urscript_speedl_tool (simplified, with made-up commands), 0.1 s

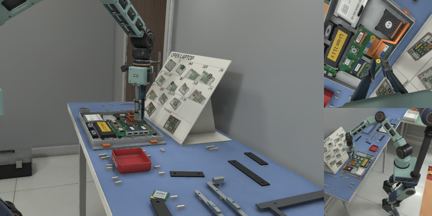R -66 285 1061, 1 100 0, 34 -1 94, 19. Base. Camera 329, 2 23 97, 100 -7 0

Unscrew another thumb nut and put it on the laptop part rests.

speedl(in_tool([0.004, 0.000, 0.004, 0.00, 0.00, 0.00]), a=5)
rq_move(202)
set_base([0.000, 0.000, 0.00])
